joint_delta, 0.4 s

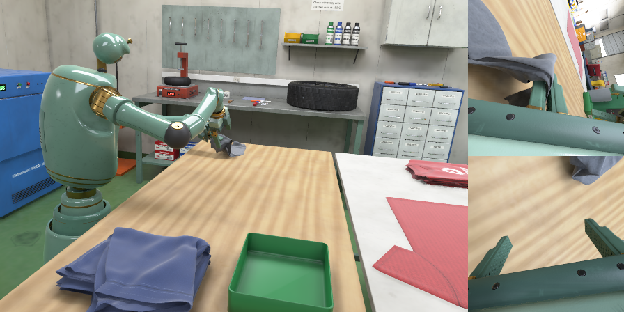R joints 75 53 -48 107 106 -99 -55, 582 -239 160, 40 33 -86, 65 56 52, 110. L joints 66 22 -62 81 79 -27 43, 664 -34 89, 53 -80 -29, -35 -52 78, 4. Torso joints 232. Base. Camera -96 -1660 525, 44 85 -28, 89 -45 5

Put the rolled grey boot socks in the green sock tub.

L510503483503454515409496 B500500500
